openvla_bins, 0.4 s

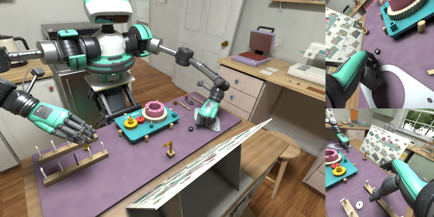R -269 68 549, 33 57 75, 88 11 -46, 96, tips 15 -12 123, 21 104 125, 4 106 126, -13 106 122, -27 101 104. L 194 82 851, -5 82 58, 62 -43 65, 5, tips 17 -33 106, 18 -62 107, 6 -45 63, -11 -43 56, -22 -42 52. Base. Camera 558, 4 -82 -57

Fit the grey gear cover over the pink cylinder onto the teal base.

128 128 128 128 128 128 255 128 128 128 128 128 128 128 128 128 128 128 128 128 128 128 147 132 123 132 70 89 0 128 128 128 128 128 128 128 128 128 128 128 128 128 128 128 128 128 128
